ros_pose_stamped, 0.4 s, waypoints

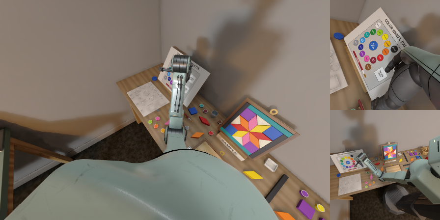R 622 238 242, 1 0 -100, 99 16 1, 55, tips 20 5 149, 20 104 150, 8 52 90, -13 48 80. Base. Camera 92 37 765, 49 29 -82, 51 -86 0
pose: {position: {x: 0.6224, y: 0.2385, z: 0.2420}, orientation: {x: 0.648, y: 0.762, z: 0.001, w: 0.005}}
gripper: {position: 0.0546}
thumb: {thumb_x: 0.0198, thumb_y: 0.0045, thumb_z: 0.1490}
index: {index_x: 0.0197, index_y: 0.1039, index_z: 0.1501}
middle: {middle_x: 0.0079, middle_y: 0.0525, middle_z: 0.0898}
ring: {ring_x: -0.0132, ring_y: 0.0483, ring_z: 0.0801}
base: {forward: 0.0000, left: 0.0000, turn_left: 0.000}

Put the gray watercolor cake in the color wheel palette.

pose: {position: {x: 0.5435, y: 0.2108, z: 0.1600}, orientation: {x: 0.687, y: 0.727, z: 0.000, w: 0.002}}
gripper: {position: 0.0342}
thumb: {thumb_x: 0.0198, thumb_y: 0.0192, thumb_z: 0.1490}
index: {index_x: 0.0197, index_y: 0.0918, index_z: 0.1502}
middle: {middle_x: 0.0077, middle_y: 0.0528, middle_z: 0.0891}
ring: {ring_x: -0.0131, ring_y: 0.0484, ring_z: 0.0804}
